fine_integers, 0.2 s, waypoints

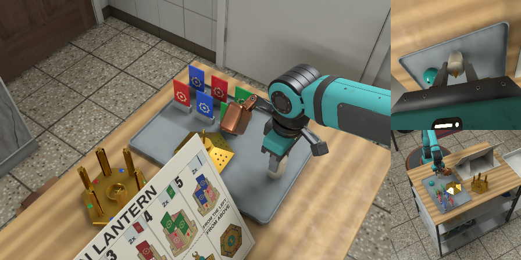R 578 56 859, 0 0 -100, -27 96 0, 35. Base. Camera 259 492 1581, 54 -35 -77, -56 -83 -2
57830,5609,85892,4241,-31122,-59,3468,0,0,0

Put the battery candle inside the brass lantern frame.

57783,5604,85953,4452,-31124,5,0,-3,11,2
